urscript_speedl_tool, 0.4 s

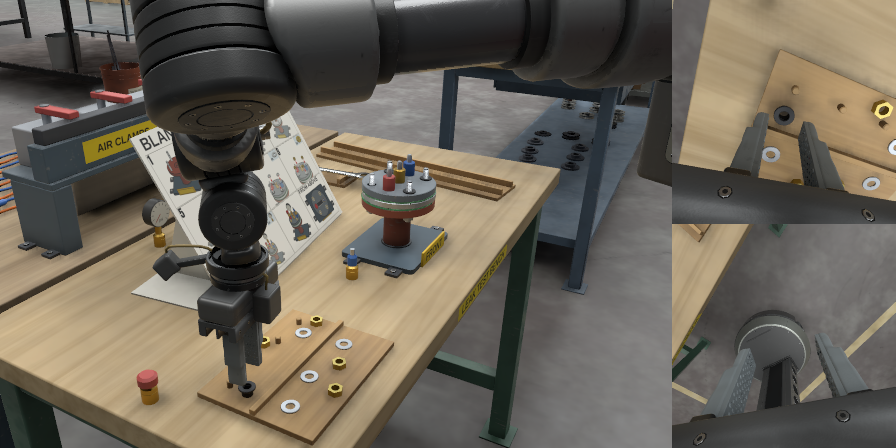R 553 223 1174, 0 100 0, 94 0 35, 57. L -110 487 635, 0 100 0, 35 0 94, 30. Base. Camera 541, 0 42 91, 100 0 0

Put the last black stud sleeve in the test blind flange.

speedl(in_tool([0.000, 0.000, 0.000, 0.00, 0.00, 0.00]), a=5) # right
rq_move(122) # right
speedl(in_tool([0.000, -0.001, 0.038, 0.00, 0.00, 0.00]), a=5) # left
rq_move(186) # left
set_base([0.000, 0.000, 0.000])
